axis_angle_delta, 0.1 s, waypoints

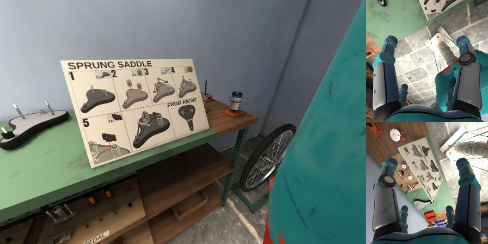R 430 -375 534, 0 0 -100, 0 100 0, 126, tips 0 -73 123, 72 0 123, 0 72 123, -72 0 123. L 420 -9 525, 0 0 -100, 0 -100 0, 126, tips 0 73 123, 73 0 123, 0 -73 123, -73 0 123. Base. Head -49 29. Camera 136 -68 277, 58 -66 -48, -75 -66 0

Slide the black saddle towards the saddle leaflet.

right position: -0.1 0.0 0.0
left position: -0.1 0.0 0.0
base: 0.5 0.0 0.0
